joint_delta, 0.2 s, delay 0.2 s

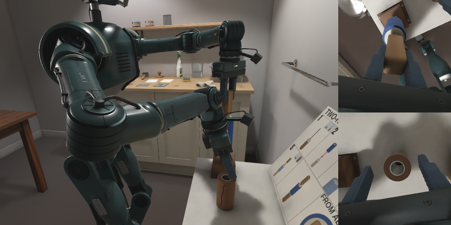R joints 58 57 -74 113 -126 76 59, 470 -246 942, 33 -1 -94, -4 -100 -1, 72. L joints 93 -2 -84 67 -89 97 -159, 483 -70 1096, -1 0 -100, -74 -67 0, 28. Torso joints 480. Base. Camera 364 -767 1291, -11 94 -34, 99 10 -4

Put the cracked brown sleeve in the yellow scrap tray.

R490497496493490490501500 L498504501507499496475528 B500500500
